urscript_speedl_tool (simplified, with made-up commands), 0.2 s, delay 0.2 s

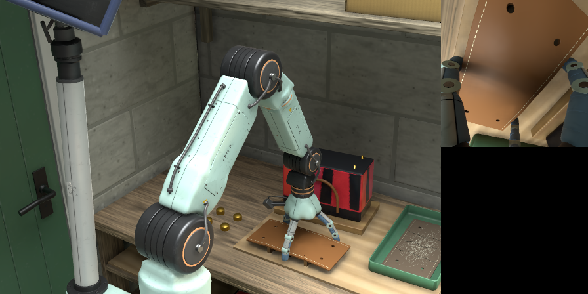R 176 967 1401, 2 100 3, 59 -4 80, 142, tips 0 -92 141, 77 45 142, -77 45 142. Base. Camera 990, -2 44 90, 100 5 0

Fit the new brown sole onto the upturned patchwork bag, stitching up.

speedl(in_tool([0.002, 0.003, -0.100, -0.03, 0.00, 0.00]), a=5)
rq_move(0)
set_thumb([0.000, 0.000, 0.000])
set_index([0.000, 0.000, 0.000])
set_middle([0.000, 0.000, 0.000])
set_base([0.000, 0.000, 0.00])
